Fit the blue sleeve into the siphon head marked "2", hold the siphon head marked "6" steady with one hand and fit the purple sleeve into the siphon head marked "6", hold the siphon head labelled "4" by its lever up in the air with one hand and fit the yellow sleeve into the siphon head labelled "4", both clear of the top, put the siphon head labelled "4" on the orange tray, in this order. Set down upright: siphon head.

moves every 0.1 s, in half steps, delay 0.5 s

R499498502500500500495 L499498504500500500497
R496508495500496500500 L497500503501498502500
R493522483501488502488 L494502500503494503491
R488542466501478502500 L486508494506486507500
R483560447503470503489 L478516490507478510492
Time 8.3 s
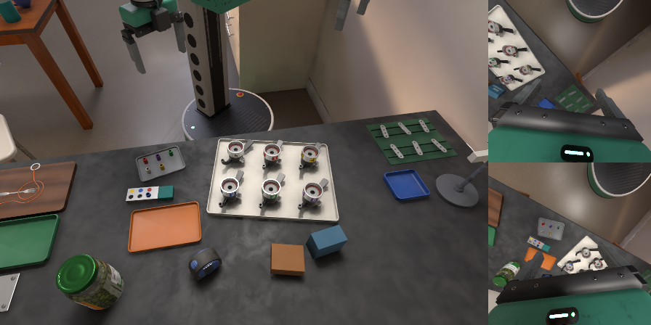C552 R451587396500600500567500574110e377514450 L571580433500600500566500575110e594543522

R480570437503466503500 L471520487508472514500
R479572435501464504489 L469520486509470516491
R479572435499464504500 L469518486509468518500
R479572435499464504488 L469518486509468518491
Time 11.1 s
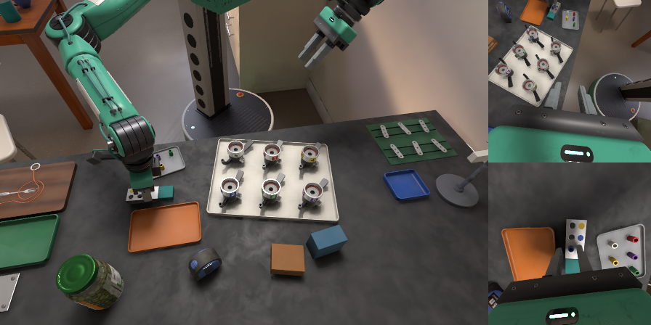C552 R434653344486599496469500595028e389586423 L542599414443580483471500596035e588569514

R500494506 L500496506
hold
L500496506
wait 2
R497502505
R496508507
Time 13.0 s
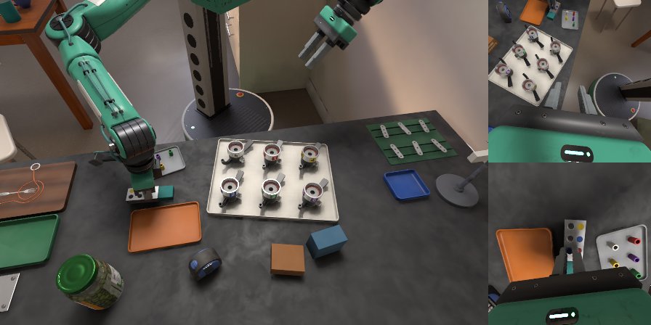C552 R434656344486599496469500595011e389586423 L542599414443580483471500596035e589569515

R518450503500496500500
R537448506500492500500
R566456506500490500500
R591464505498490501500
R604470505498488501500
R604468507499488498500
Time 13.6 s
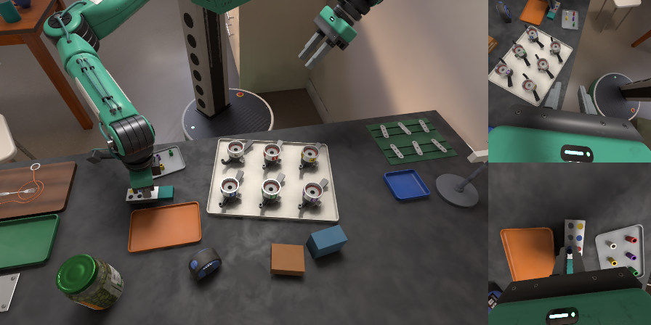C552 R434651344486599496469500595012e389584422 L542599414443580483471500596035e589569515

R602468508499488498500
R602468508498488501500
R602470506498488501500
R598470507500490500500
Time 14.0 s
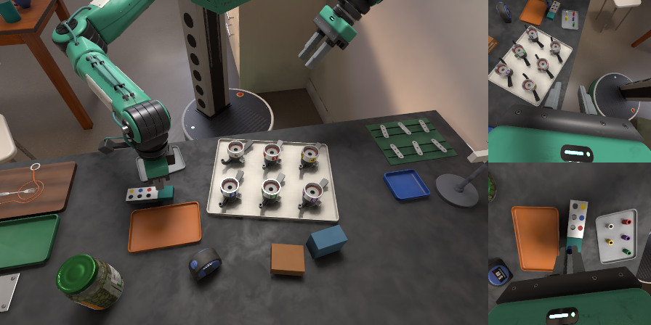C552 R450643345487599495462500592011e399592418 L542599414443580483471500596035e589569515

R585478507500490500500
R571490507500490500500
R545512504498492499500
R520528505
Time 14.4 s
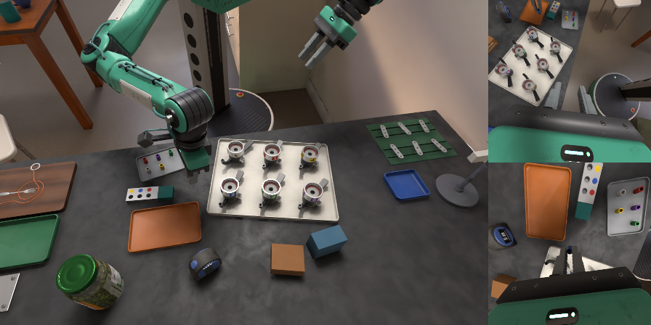C552 R472637345487599493453500588011e416598413 L542599414443580483471500596035e589569515

R503528503500498500500
R499518502
R501508502
R501502504
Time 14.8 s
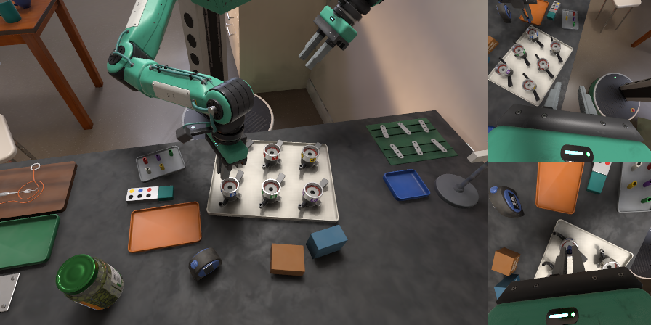C552 R489634346488599493447499585011e428600410 L543599414443580483471500596035e589569515

hold
hold
hold
hold
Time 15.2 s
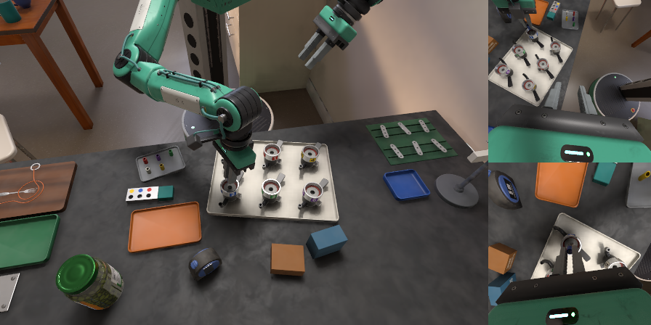C552 R490640346488599493446500584011e429602411 L542599414443580483471500596035e589569515

hold
R497508505501500498500
R493518506
R495520506
R499514502
R501512502
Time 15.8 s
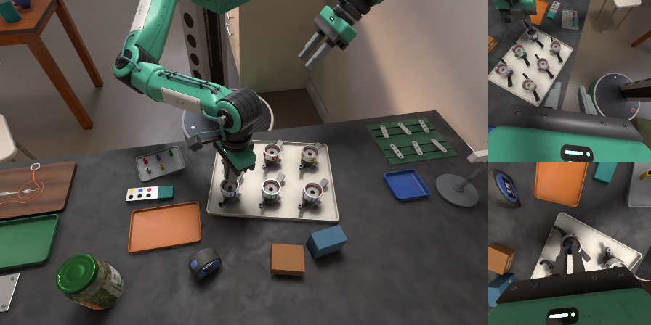C552 R490640346488599493446500584011e429602411 L542599414443580483471500596035e589569515

R499510504
R499508504
R499506502
hold
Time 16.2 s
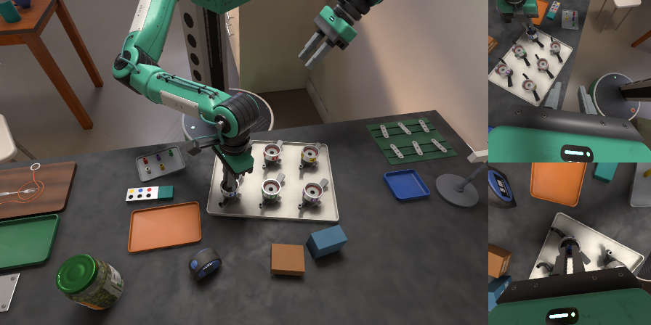C552 R490645346489599493446500584011e428603412 L542599414443580483471500596035e589569515

hold
hold
hold
hold
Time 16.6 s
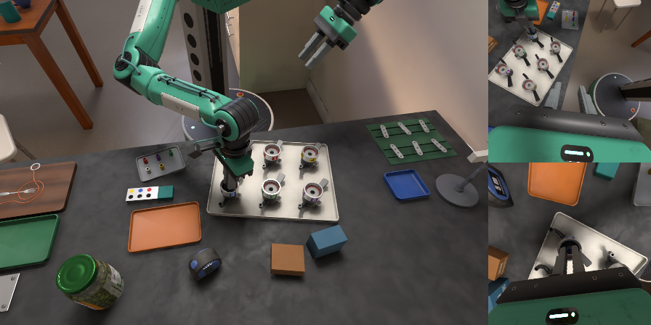C552 R490646346489599493446500584011e427604412 L542599414443580483471500596035e589569515

R501500502
R499504502
R499508504
R499508504
hold
R499500502500500500510
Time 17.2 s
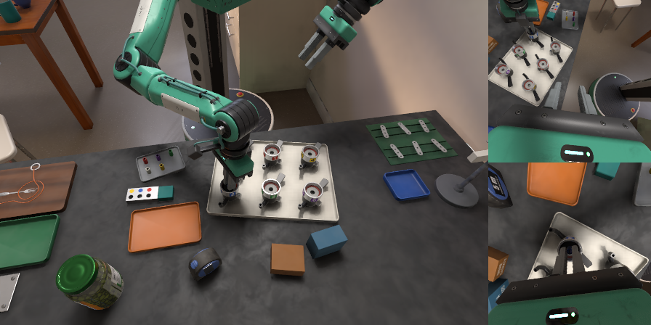C552 R490647346489599493446500584011e428604412 L542599414443580483471500596035e589569515

hold
R501498502500500500493
hold
hold
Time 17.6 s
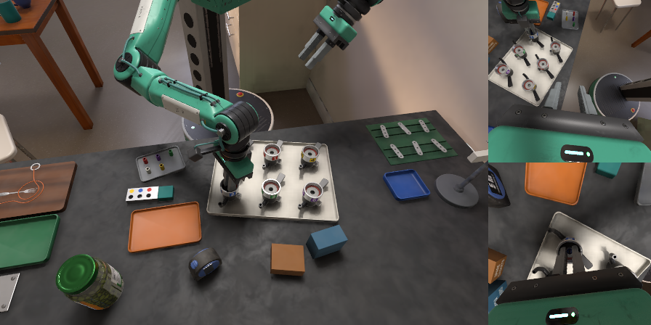C552 R489649346489599493446500584013e427605413 L542599414443580483471500596035e589569515

hold
hold
hold
R499480502 L496502499499496502500
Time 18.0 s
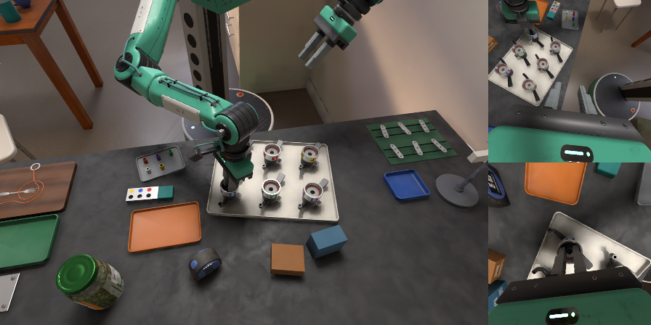C552 R490649346489599493446500584012e428605413 L542599414443580483471500596035e589569515

R501460502500498500507 L491510496497492505500
R509446502499492502500 L485520492496484509500
R523446502497482503513 L482526487495478512500
R556462500495472506500 L479532483494476514500
R587478498493468506510 L476534482492474515500
R605488497492466507500 L477536479492472515500
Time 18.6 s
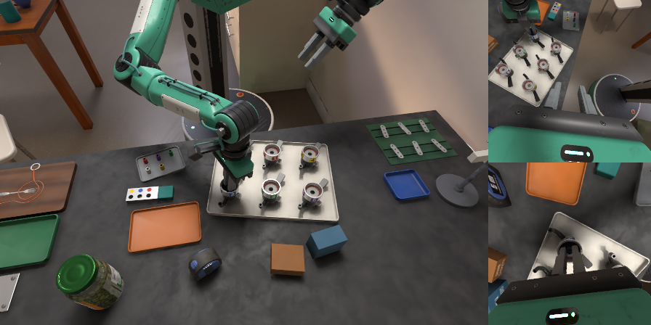C552 R490645346489599493445499584015e428604412 L541600413442579481469500595035e589570515

R608488498490464507510 L477534479490472515500
R608486498490462507500 L475532480489474513500
R606486499489464505510 L478532481489474513500
R608488498488464503500 L478534481487472514500
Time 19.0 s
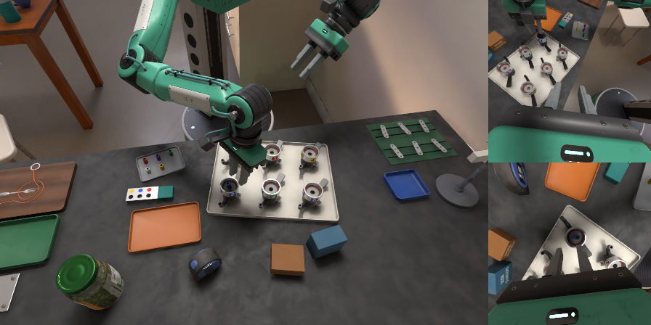C552 R504638345487598488429500570038e437601410 L536608409439571465450500587035e591579518

R608490498488464503508 L480534481487472512500
R598496499488466503500 L480530483488474510500
R579506500490470503500 L483528484488478510500
R548520501492476500500 L484524488490482509500
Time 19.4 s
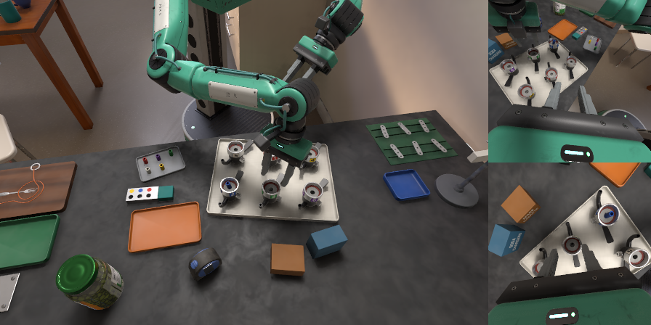C552 R524636344487597479414499552058e456599409 L532615404440563450436500577035e592587521

R521528500494484500500 L487516491492486507500
R504528501 L490508495495490504500
R501520502 L496504499496494501500
R499510504500498500500 L499500502
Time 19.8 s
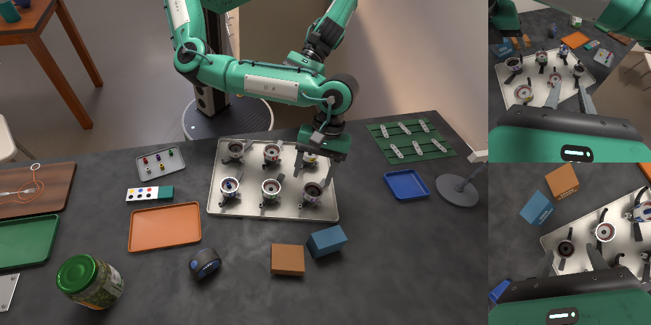C552 R546637342491595469404499527066e473595411 L528623399447552433422500562035e591594523

hold
hold
hold
hold
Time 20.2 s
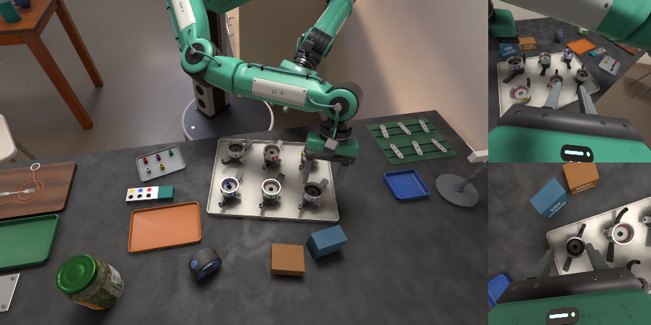C552 R547642342492594466402500522066e474597412 L526625398450548428418500557035e590597523

R488510503499504498500
R480522502499508498500
R482530501
R492528502500502500500
R497524505 L501498504
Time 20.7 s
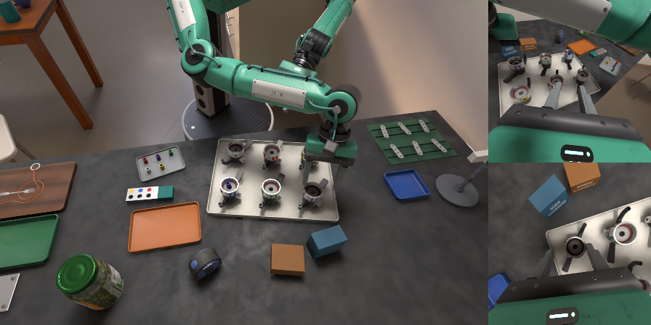C552 R547643342493594466402500521066e474598412 L526625398450548428418500557035e590597523

R501514504
R499506502
R499500502
hold
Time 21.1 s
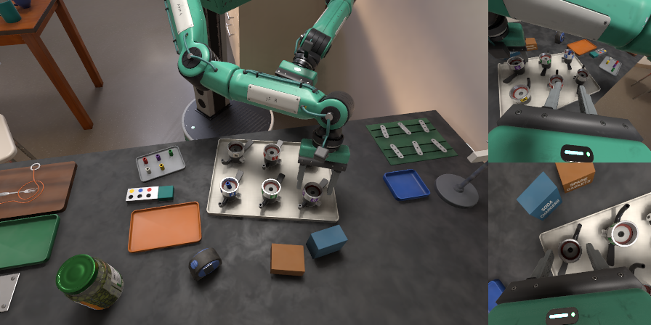C552 R544649342492594467403500525066e471601412 L526625398450548428418500557035e590597523

R499496504500500500460
R499498502500500500460
R499498502500500500460
R499498502500500500490
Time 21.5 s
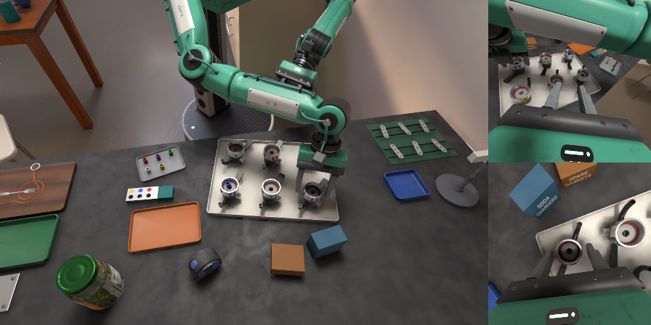C552 R544651342492594467403500525066e471602413 L526625398450548428418500557035e590597523

R499498502500500500490
R499498502500500500490
hold
hold
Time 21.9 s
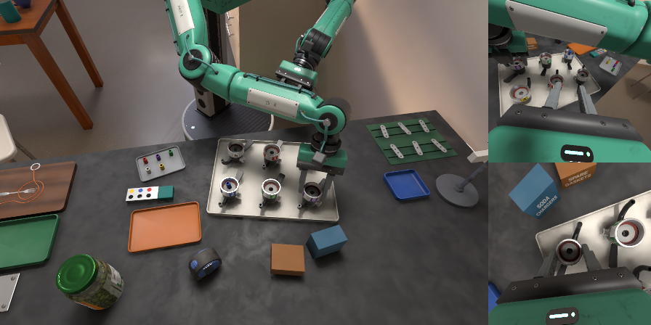C552 R544651342492594467403500525049e472602413 L526625398450548428418500557035e590597523

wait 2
R499480502
R499462504
R495444510498498501500
R485436519498494501500
R464436540500492500500
R443444560502492499500
R427458573502492499500
R421470579502490499500
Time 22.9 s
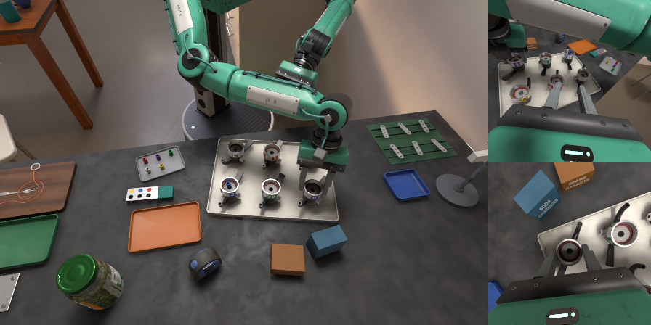C552 R543643343492594466403500523049e470600412 L526625398450548428418500557035e590597523

R421480581501490502500
R425484578501490502500e409494501
R433484571502492501500
R441486561502494501500
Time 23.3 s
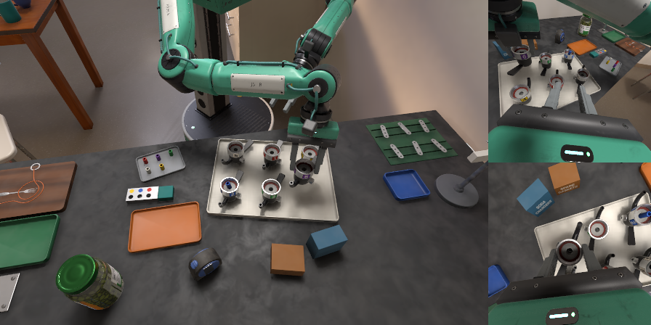C552 R531633356495594466401501517049e453601409 L526625398450548428418500557035e590597523

R459490545502496499500
R475494530502496499500
R488496516
hold
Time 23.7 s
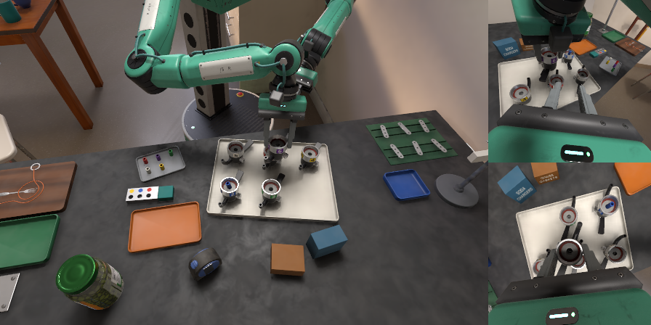C552 R516629371497594465401500510049e432600410 L526625398450548428418500557035e590597523

hold
hold
hold
L502508493500498500500
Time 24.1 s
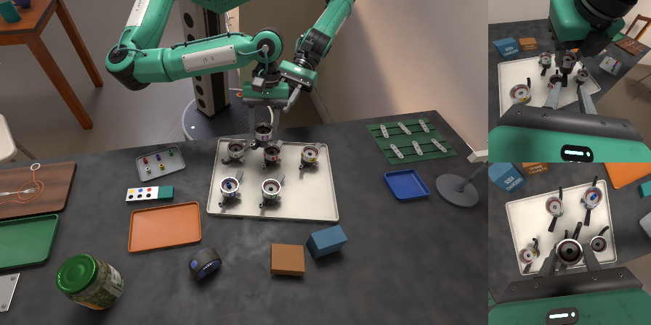C552 R512629376498594466400500508049e425599411 L526625398450548428418500557035e590597523

L501518483500496500500
L494522479
L488520479
R499496502 L487514485
L490510488
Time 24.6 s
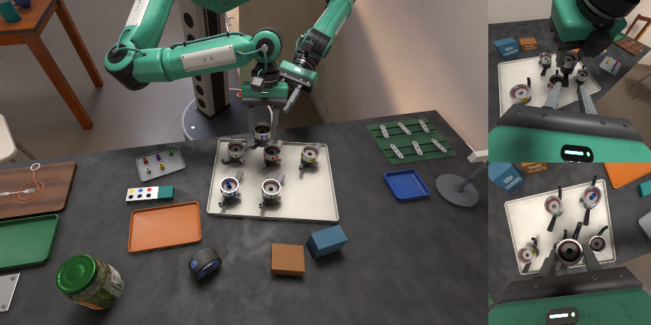C552 R512629376498594466400500508049e425599411 L527626397450548428418500557035e590597523

L493508492
L494506493
L495502497
hold
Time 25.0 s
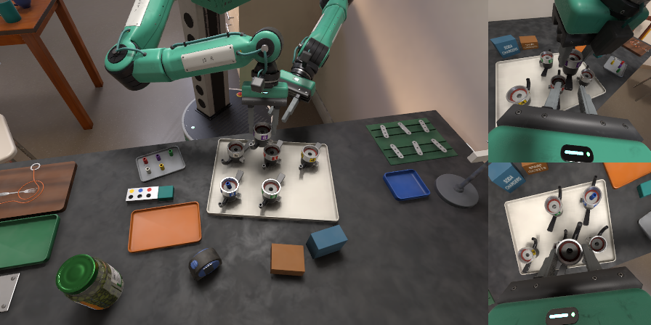C552 R512629376498594466400500508049e425599411 L525631392451548428417500556035e584600520

hold
L499496504500500500465
hold
hold
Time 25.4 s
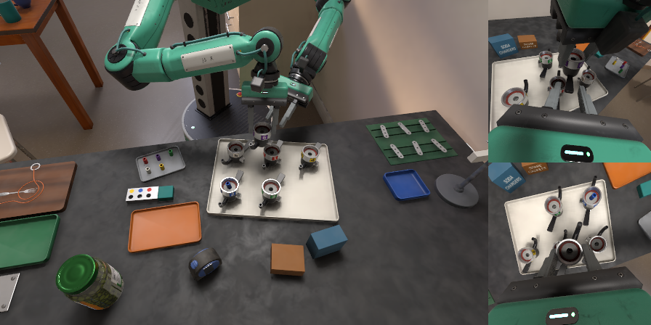C552 R512629376498594466400500508049e425599411 L524633390451548427417500556035e581600518

hold
hold
hold
R501498502498500501517
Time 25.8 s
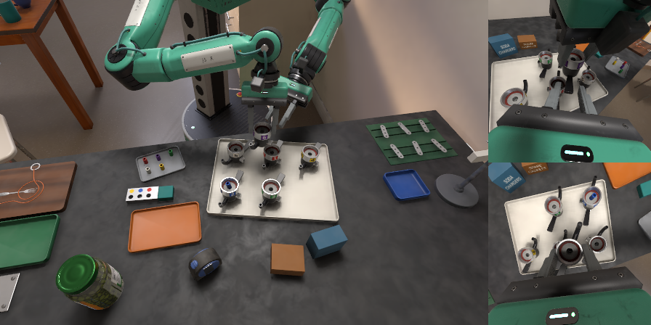C552 R512629376497594466400500508049e425599411 L524633390451549427417500556018e581600518

hold
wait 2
R499486504
R499468504
R492450502502502499486
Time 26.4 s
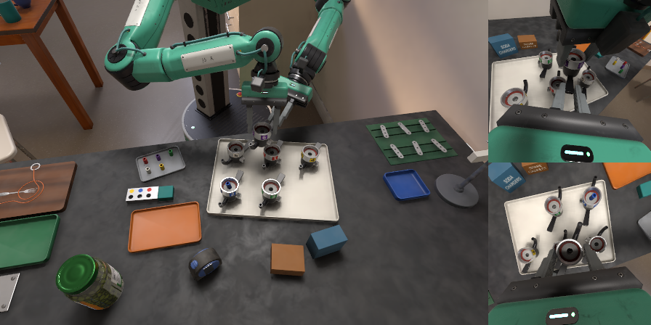C552 R512629376497594466400500508066e425599411 L523633390451549428417500556017e581600518

R482440503
R457442502504500499475e467462495
R424450503504500501500e430454504
R399464502506500500496e403448516
R391476505506500500500
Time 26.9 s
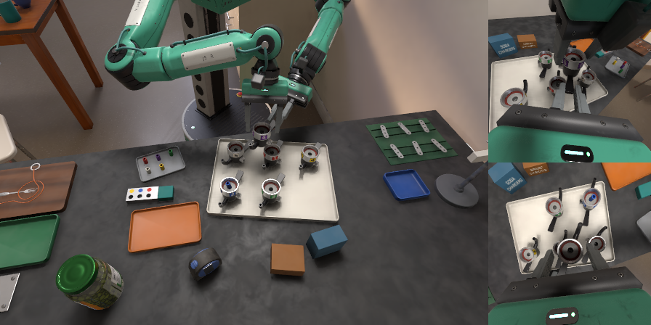C552 R512624376497594466400500508066e425597410 L523633390451549428417500556017e581600518

R387486504506500500500
R387492504506500500500
R388498503508500500500
R387502504508500500500
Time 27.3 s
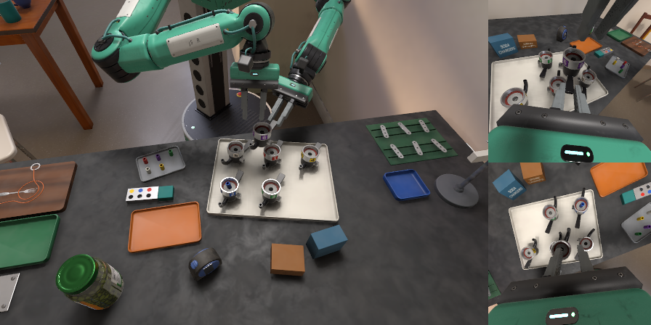C552 R500614377497595468400500508028e412588411 L523633390451549428417500556017e581600518

R389510505508500500500
R395524505508500500500e446388566
R403546503506500500500e464422554 L501498502
R418568503506500500500
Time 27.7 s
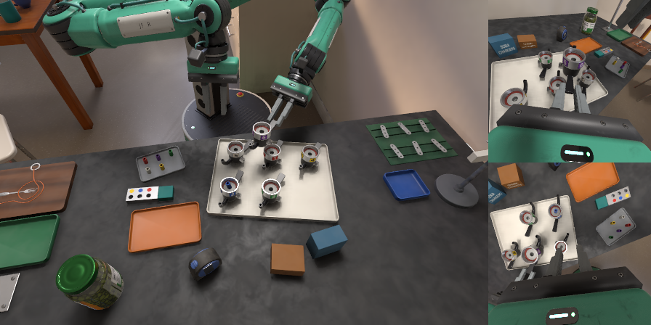C552 R476611377498596473400500508028e387568421 L523633390451549428417500556017e581600518

R432586503508500500500
R445596503508500500500
R454596505506500498500
R462592507504500499500
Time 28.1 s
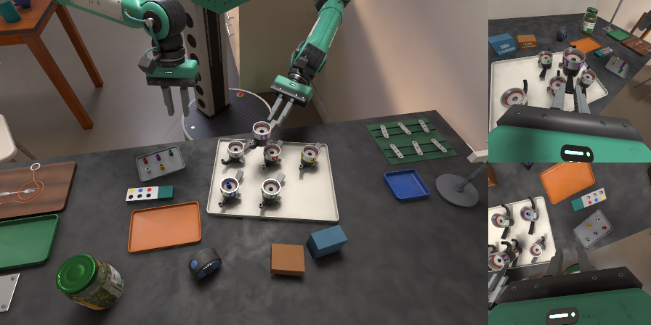C552 R451617378498598478400500508028e374543436 L524633390451549428417500556017e581600518

R473580506504500501500
R485564504
R495544504
R499526502
